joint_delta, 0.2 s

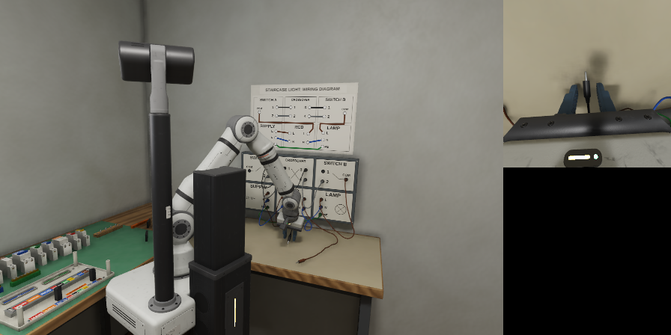R joints 114 32 115 51 27 96, -83 -518 29, 22 -37 -90, 95 29 11, 32. Torso joints 480. Base. Camera -730 605 556, 61 -78 -16, -79 -62 2

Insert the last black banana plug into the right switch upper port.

R500500500499501501469 B500500500
